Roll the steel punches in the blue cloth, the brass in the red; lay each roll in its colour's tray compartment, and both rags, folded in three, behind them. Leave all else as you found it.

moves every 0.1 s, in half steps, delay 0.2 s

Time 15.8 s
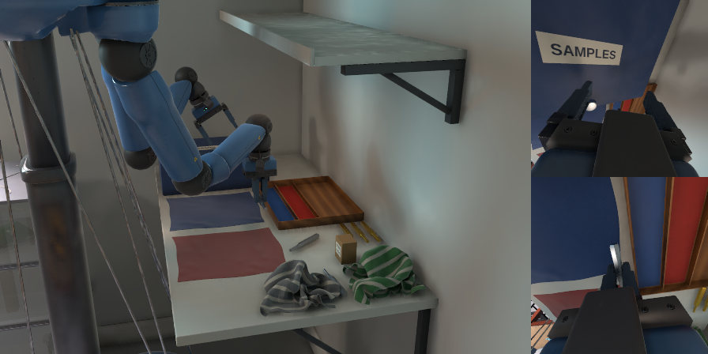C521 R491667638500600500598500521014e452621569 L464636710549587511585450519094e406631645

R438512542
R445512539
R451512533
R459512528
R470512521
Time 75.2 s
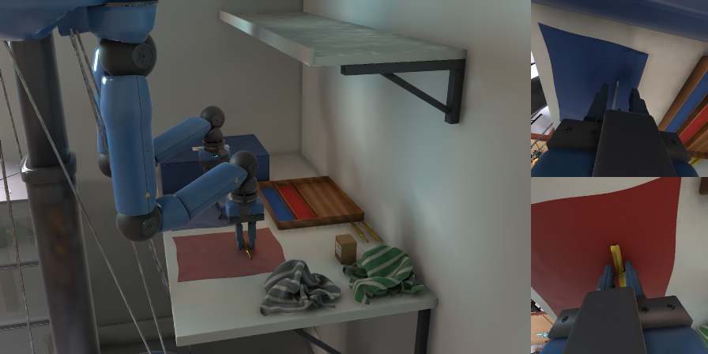C521 R486678583500600500598500522019e429632528 L460667662500600500598500521039e391631630

hold
R500498500
R500488500
R502480501
R502476501
R500478500
R500486500
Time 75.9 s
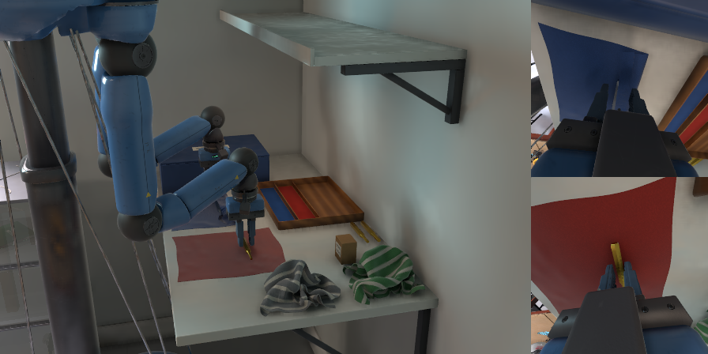C521 R486675583500600500598500522019e429632529 L460667662500600500598500521039e391631630

hold
hold
hold
R511492502
R522482507
R530480509499500497500
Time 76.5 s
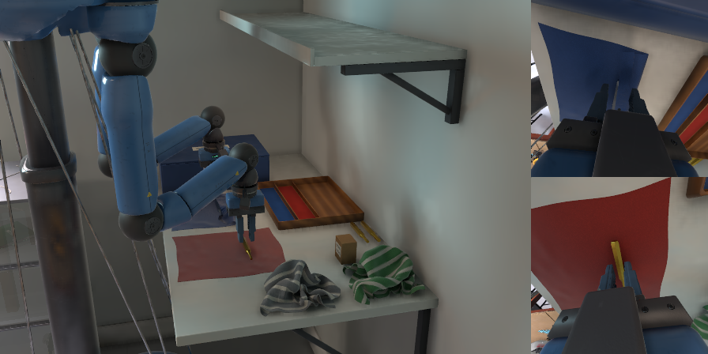C521 R487672583500600500598500521019e430632530 L460667662500600500598500521039e391631630

R534484510
R542488512
R550494515501500498500
R559496518
R568496519
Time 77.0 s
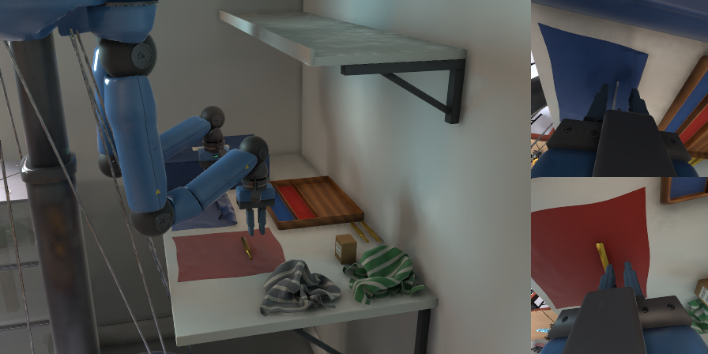C521 R497669587501600500598499522019e438631537 L460667662500600500598500521039e391631630

R577498520499500497500
R583498522500500496503
R588498525
R591498524
R593498525500500496500
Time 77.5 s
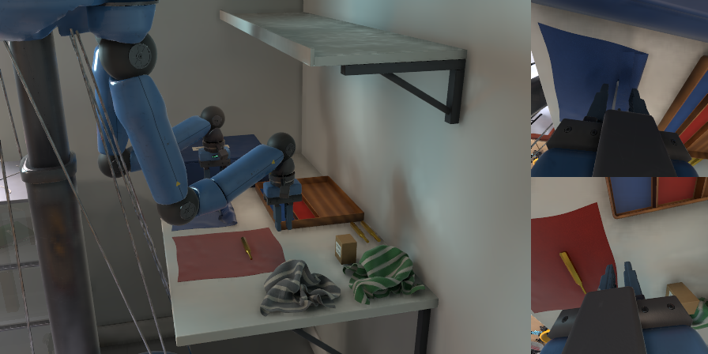C521 R516668592503600500598497522019e454627547 L460667662500600500598500521039e391631630

R593498525
R591500524
R588504525502500497500
R584508524
R579512521
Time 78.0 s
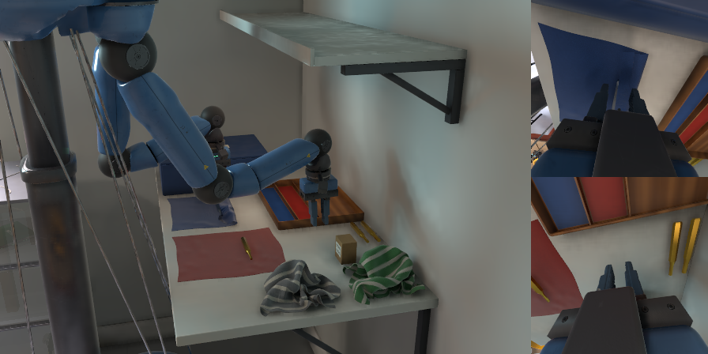C521 R544669599505600501597495522022e473617557 L460667662500600500598500521039e391631630

R571514519
R562514518500500496500
R550512515
R536508511
R520504506
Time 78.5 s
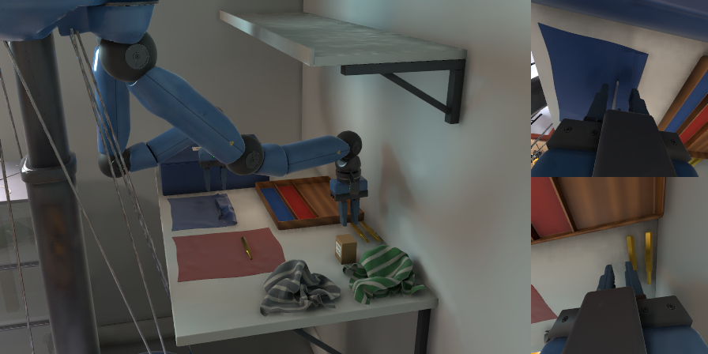C521 R563672604507600501597493522022e490601565 L460667662500600500598500521039e391631630

hold
hold
hold
hold
R499506502
